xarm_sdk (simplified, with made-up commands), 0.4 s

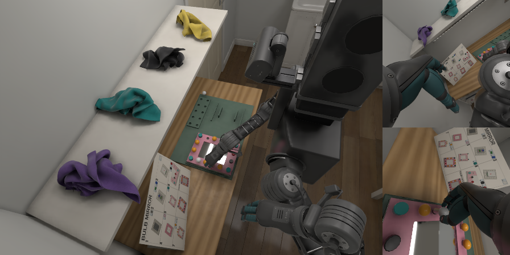R 351 66 83, 22 -20 -95, 51 86 -6, 21, tips 15 27 124, 24 63 126, 6 62 126, -11 43 56. L 72 374 574, 0 0 -100, -100 0 0, 96, tips 15 12 123, 21 -106 124, 4 -106 125, -13 -107 122. Base. Camera 159 537 1250, 28 -47 -84, -93 -36 -11
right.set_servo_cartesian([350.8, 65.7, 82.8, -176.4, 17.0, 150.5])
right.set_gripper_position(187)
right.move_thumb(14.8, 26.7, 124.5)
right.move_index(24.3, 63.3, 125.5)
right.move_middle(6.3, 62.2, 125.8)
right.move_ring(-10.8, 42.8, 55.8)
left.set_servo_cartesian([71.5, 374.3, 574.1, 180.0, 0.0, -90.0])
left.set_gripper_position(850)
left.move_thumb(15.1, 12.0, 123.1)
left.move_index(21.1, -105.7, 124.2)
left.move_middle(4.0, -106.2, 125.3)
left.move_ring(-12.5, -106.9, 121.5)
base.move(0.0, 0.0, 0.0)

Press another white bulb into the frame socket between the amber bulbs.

right.set_servo_cartesian([354.0, 64.3, 78.1, -176.6, 16.3, 150.5])
right.set_gripper_position(50)
right.move_thumb(15.1, 37.3, 122.2)
right.move_index(23.5, 58.6, 124.3)
right.move_middle(6.1, 56.2, 123.6)
right.move_ring(-10.3, 42.6, 55.9)
